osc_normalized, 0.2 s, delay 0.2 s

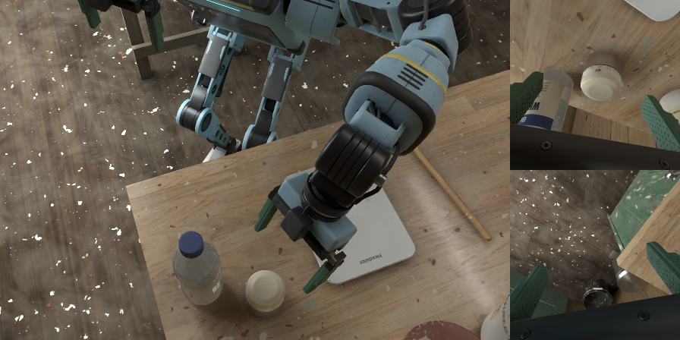R 468 20 1151, 0 0 -100, 0 100 0, 110. L 656 390 1016, 36 -21 -91, 48 88 -1, 110. Camera 917 452 1713, -46 -21 -86, -42 91 1

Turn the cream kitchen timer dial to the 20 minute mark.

[0.000, 0.000, 0.000, 0.000, 0.000, 0.000, -1.00, 0.012, 0.000, -0.004, 0.000, 0.000, 0.000, -1.00]
